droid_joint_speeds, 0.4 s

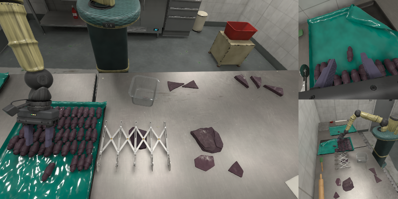R joints 33 71 23 87 15 -21 140, 729 -202 152, 69 -13 -71, -18 -98 1, 55. Torso joints 920. Camera 952 116 670, -59 15 -79, 13 99 9

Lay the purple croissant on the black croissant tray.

[-0.01, 0.00, 0.00, 0.00, 0.00, 0.00, 0.00, 0.50, 0.000]
